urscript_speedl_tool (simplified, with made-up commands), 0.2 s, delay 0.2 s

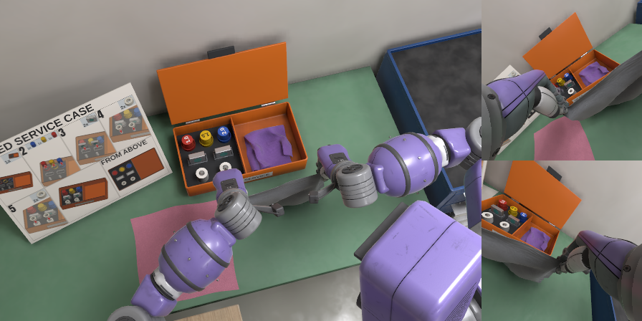R 170 1097 458, 0 100 2, -16 -2 99, 0, tips 14 42 126, 25 50 126, 7 52 126, -10 43 56. L -40 1097 405, -1 100 2, 24 2 -97, 0, tips 15 -40 125, 22 -49 125, 4 -47 125, -12 -47 121. Base. Camera 1300, -2 91 41, 100 3 0

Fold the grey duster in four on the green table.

right: speedl(in_tool([0.000, 0.000, 0.000, 0.00, 0.00, 0.00]), a=5)
right: rq_move(255)
right: set_thumb([0.000, 0.000, 0.000])
right: set_index([0.000, 0.000, 0.000])
right: set_middle([0.000, 0.000, 0.000])
right: set_ring([0.000, 0.000, 0.000])
left: speedl(in_tool([0.000, 0.000, 0.002, 0.00, 0.00, 0.00]), a=5)
left: rq_move(254)
left: set_thumb([0.000, 0.000, 0.000])
left: set_index([0.000, 0.000, 0.000])
left: set_middle([0.000, 0.000, 0.000])
left: set_ring([0.000, 0.000, 0.000])
set_base([0.000, 0.000, 0.00])
